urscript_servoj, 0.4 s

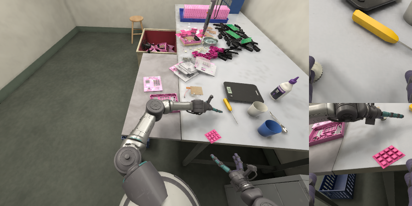R joints 138 49 47 141 18 18 20, 304 -26 127, 50 77 -39, 78 -60 -19, 83, tips 0 -50 96, 8 49 97, -8 49 97. L joints 85 35 87 70 53 30 -34, 566 150 28, 83 -24 -51, -15 -97 21, 83, tips 0 50 96, 8 -49 97, -8 -50 97. Torso joints 129. Camera 28 57 611, 39 47 -79, 77 -64 0
servoj([2.4144, 0.8509, 0.8210, 2.4649, 0.3157, 0.3196, 0.3410]) # right
rq_move(0) # right
set_thumb([0.000, -0.050, 0.096]) # right
set_index([0.008, 0.049, 0.097]) # right
set_middle([-0.008, 0.049, 0.097]) # right
servoj([1.4898, 0.6041, 1.5184, 1.2257, 0.9315, 0.5282, -0.6017]) # left
rq_move(0) # left
set_thumb([0.000, 0.050, 0.096]) # left
set_index([0.008, -0.049, 0.097]) # left
set_middle([-0.008, -0.050, 0.097]) # left
set_torso([0.129])

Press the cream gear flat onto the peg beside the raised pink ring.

servoj([2.4143, 0.8498, 0.8211, 2.4637, 0.3162, 0.3191, 0.3412]) # right
servoj([1.5075, 0.6661, 1.5071, 1.3516, 0.9469, 0.5938, -0.5733]) # left
